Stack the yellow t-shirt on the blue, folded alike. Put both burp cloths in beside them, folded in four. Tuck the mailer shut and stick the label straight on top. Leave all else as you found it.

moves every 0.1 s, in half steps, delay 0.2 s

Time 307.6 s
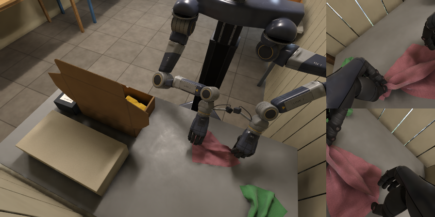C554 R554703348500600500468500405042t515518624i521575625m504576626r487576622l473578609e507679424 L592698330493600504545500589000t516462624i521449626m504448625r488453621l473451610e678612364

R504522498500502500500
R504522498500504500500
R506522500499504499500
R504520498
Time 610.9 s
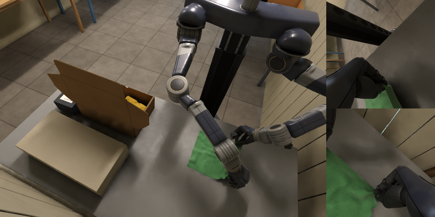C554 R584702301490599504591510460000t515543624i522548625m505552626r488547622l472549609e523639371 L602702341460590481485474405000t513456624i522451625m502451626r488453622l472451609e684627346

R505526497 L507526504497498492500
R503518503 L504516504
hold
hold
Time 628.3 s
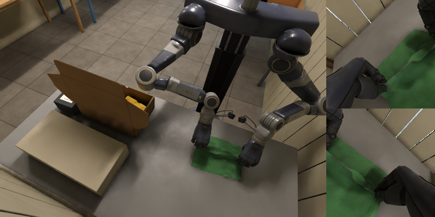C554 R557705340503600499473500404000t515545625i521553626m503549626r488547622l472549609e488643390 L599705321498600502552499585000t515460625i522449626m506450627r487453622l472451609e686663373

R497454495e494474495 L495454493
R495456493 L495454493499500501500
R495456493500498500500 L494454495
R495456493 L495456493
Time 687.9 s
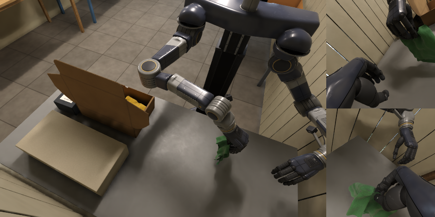C554 R582673326504600498592496460000t516538624i521552626m507550626r488547621l473548609e493628381 L622675298463592488588538528024t515473624i521434626m504433625r487433621l473431610e684667376

R548494489489500474500e509534502 L514466491505508483500
R548492489489500474500e511538502 L512466492505508483500
R546494490487500472500 L514466494505508483500
R546496490486500474500 L514466494505508483500e511444464
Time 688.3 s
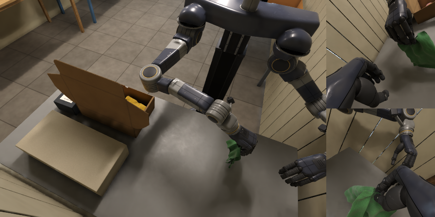C554 R595672322526596489588472462000t516538624i521552626m507550626r488547621l473548609e495636382 L626667295477597494594524523024t515473624i521434626m504433625r487433621l473431610e688656367

R543496491489500474500 L511468494505508483500
R517510499489500474500 L507480498504506487500
R489526509487500472500 L500492500501504493500
R478530513487500472500 L497496503500504494500
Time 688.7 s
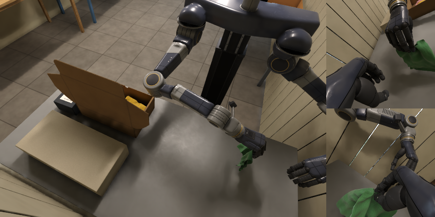C554 R602673320542589482582454465000t516538624i521551626m507550626r488547621l473548609e498648385 L629662294487599498597513519024t515473624i521434626m504433625r487433621l473431610e690646360

R478530513487500472500 L497498503498506496500
R479532511487500472500 L499498501500506497500
R479532511489500474500 L500498503501504496500
R478528513490500481500 L497500506501504496500
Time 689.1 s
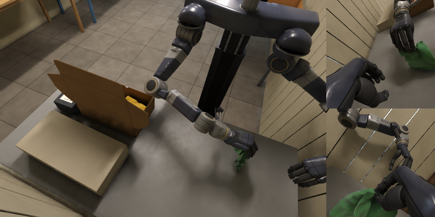C554 R598679322560576474569435470000t516538624i521551626m507550626r488547621l473548609e500669400 L628662294490600499598510515024t515473624i521434626m504433625r487433621l473431610e689644359

R475522513494500489500e510532536 L493500507500508497500
R475520513495500493500e504520528 L491502508500508497500
R475520513497500495500 L491502508500508497500
R475520513498500493500 L492502509500508497500
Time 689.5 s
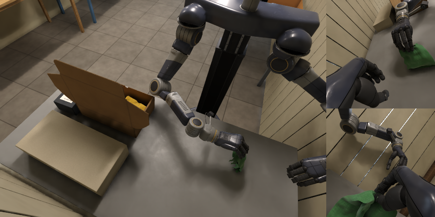C554 R593685325568567470561426473000t516539624i521551626m507550626r488547621l473548609e504678410 L627663295493600500599507510024t515473624i521434626m504433625r487433621l473431610e689643357

R475520513498500493500 L492502509500508497500
R475520513495500493500 L492502509499508499500
R475522513497498495500 L492502509499508499500
R475518513 L489504512500508497500
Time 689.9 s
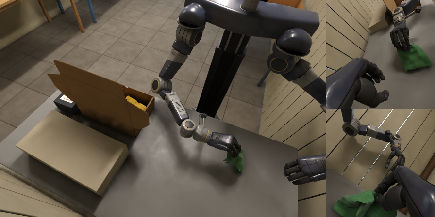C554 R588689327571563468558422475000t516539624i521551626m507550626r488547621l473548609e507683417 L626663296495600500600505504024t515473624i521434626m504433625r487433621l473431610e688643356

R478516513501500501500 L488506513501508496500
R478516513502500504500 L488506513500508497500
R478514513502500504500 L488506513500508497500
R477514511502500504500e488498511 L488508513500508497500
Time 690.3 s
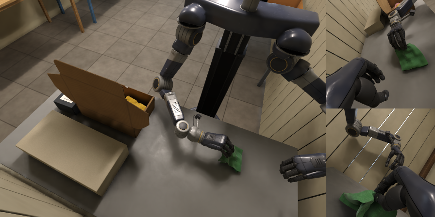C554 R583694329571563469558423475000t516539624i521551626m507550626r488547621l473548609e507684421 L624665299497600500600503497024t515473624i521434626m504433625r487433621l473431610e687644355

R477516511502500504500 L488508513500508497500
R475516513503500505500 L488506513500508497500
R478514513 L489504512500506497500
R488508508500500503500 L493502510500504497500
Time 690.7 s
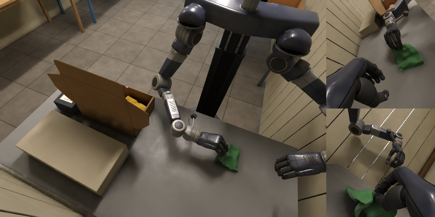C554 R578697331569566470560425473000t516539624i521551626m507550626r488547621l473548609e505685424 L621667301499600500600501492024t515473624i521434626m504433625r487433621l473431610e686644354

R496502504 L497500506
hold
hold
hold
Re485492492
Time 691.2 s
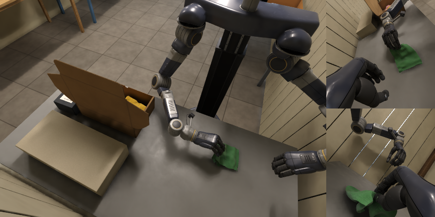C554 R576698332568567470561426473000t516539624i521551626m507550626r488547621l473548609e505685425 L621667302500600500599500490024t515473624i521434626m504433625r487433621l473431610e686644354

Re465478488 Le503494500
R499498501e454468483
Re452464479
Re453462477
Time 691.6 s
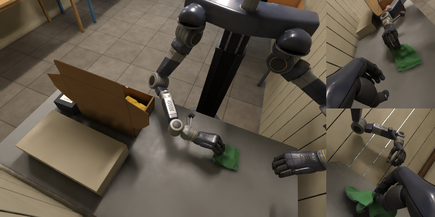C554 R576698332568567470561426473000t516539624i521551626m507550626r488547621l473548609e499681423 L621667302500600500599500490024t515473624i521434626m504433625r487433621l473431610e686643354

Re459462477
Re463460475
Re467458473
Re472460472
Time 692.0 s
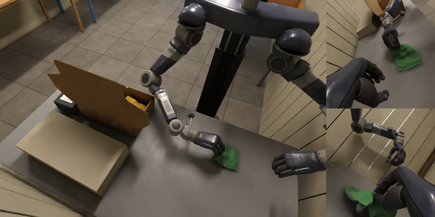C554 R576698332568567470561426473000t516539624i521551626m507550626r488547621l473548609e489672418 L621667302500600500599500490024t515473624i521434626m504433625r487433621l473431610e686644354

Re474460472
Re480462474
hold
hold
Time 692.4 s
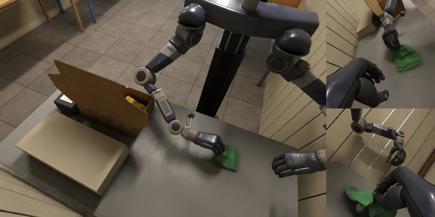C554 R576698332568567470561426473000t516539624i521551626m507550626r488547621l473548609e483663413 L621667301500600500599500490024t515473624i521434626m504433625r487433621l473431610e686644354

hold
hold
R492502506501500501500 L495502506500502500500
R486506509503500505500 L492504509
R485508511502498507500 L491504510500504500500
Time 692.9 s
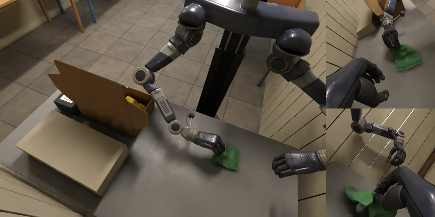C554 R576698332568567470561426473000t516539624i521551626m507550626r488547621l473548609e483662413 L621667302500600500599500490024t515473624i521434626m504433625r487433621l473431610e686644354

R485506508502500507500e495496506 L491504510499504501500
R485506508505500507500e495500509 L491504510499504501500
R485506511505500507500e493496507 L491504510500504500500
R482508511503500508500e490490505 L488506511500506500500
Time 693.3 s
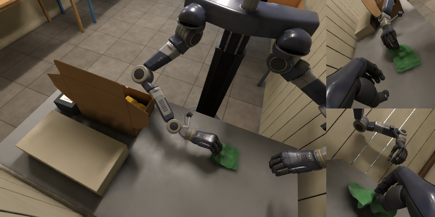C554 R572700334564572472566430471000t516539624i521552626m507550626r488547621l473548609e481661414 L619669303500600500599500487024t515473624i521434626m504433625r487433621l473431610e686645354

R479508511503500511500e488486505 L486506512500506500500
R478508513503500511500e486486504 L486506512500506500500
R477506511505500510500e486484504 L488506513499506499500
R478506510506500511500e489484503 L488506513500506500500
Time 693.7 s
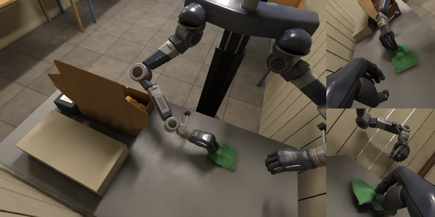C554 R568703336558577474571436469000t516539624i521552626m507550626r488547621l473548609e478658416 L616671305500600500598500482024t515473624i521434626m504433625r487433621l473431610e685646354

R479508511506500511500e490484502 L488506511500506500500
R479508511503500511500e490486502 L488504511500506500500
R481506510503500511500e492488503 L486504512500504500500
R482506511505500510500 L488504513500504500500
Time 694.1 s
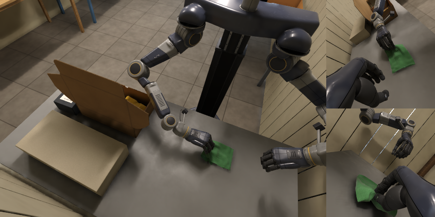C554 R563705338553582477575443467000t516539624i521552626m507550626r488547621l473548609e476655417 L614672307500600500598500478024t515473624i521434626m504433625r487433621l473431610e684647353

R481506512503500508500 L488504513500504500500
R479508511503498508500e492490503 L488504513500504500500
R481508510505500510500e493490502 L488504511500504500500
R482506508505500510500e494490500 L488504511500506500500
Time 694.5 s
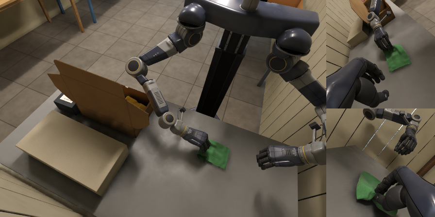C554 R558707340546587480579450465000t516539624i521552626m507550626r488547621l473548609e474652418 L610673310500600500597500475024t515473624i521434626m504433625r487433621l473431610e683648353

R485506508503500508500e494490500 L486504512
R488506508503500508500e494486497 L485504511500504500500
R488504508503500508500i498478489e496486496 L485502511499504501500
R492504506e497490497
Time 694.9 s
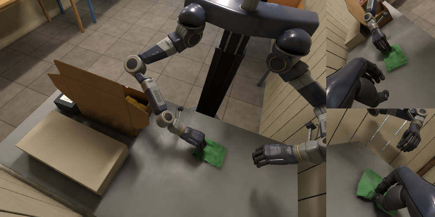C554 R555708341540590482582456464000t516539624i521552626m507550626r488547621l473548609e472650418 L608674312500600500596500472024t515473624i521434626m504433625r487433621l473431610e682649352

Re500498497 L499500504500502500500
hold
hold
hold
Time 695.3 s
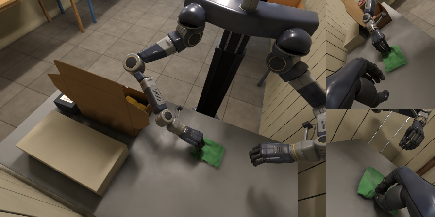C554 R554709342538591484583459463000t516539624i521552626m507550627r488547621l473548609e472648418 L606675313500600500595500470024t515473624i521434626m504433625r487433621l473431610e681649352

Rt503530485i498481491m498489493r500502501l499502500
Rt501515494i499495497m498499497r499508501l498508501
R499498501500500503500t500495500i500511500m498512499r500515501l499517501
Rt499487501i500513500m500514500r500517500l500518500
R497498503502498504500t499483502i500514499m500515500l501511499
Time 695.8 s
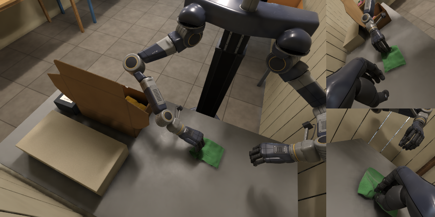C554 R554709342538591484584459463000t516541623i521554626m504551625r487552622l471554610e471648418 L606675313500600500595500470024t515473624i521434626m504433625r487433621l473431610e681649352

R496500504503500508500t499490501i500507499m500508500r500506499l501505499
R496500504505500510500t500497500i500502500
R496500504503500511500r500501500
R492498506505500512500
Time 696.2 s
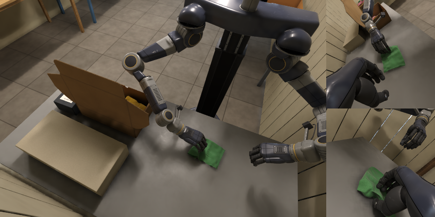C554 R553709342533593486586464463026t515526624i521567625m504567625r487566622l472569609e471644415 L606675313500600500595500470024t515473624i521434626m504433625r487433621l473431610e681649352

R489498506505500512500
R488500508505500512500
R488500508505500512500
R488500508505500512500
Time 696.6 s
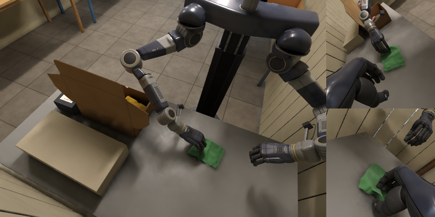C554 R550709343523597490589475462026t515526624i521567626m504567625r487567622l472569609e470636411 L607675313500600500595500470024t515473624i521434626m504433625r487433621l473431610e681649352

R488498508505500512500
R484498509506500514500
R481498510506500514500
R481498510506500514500e506454481
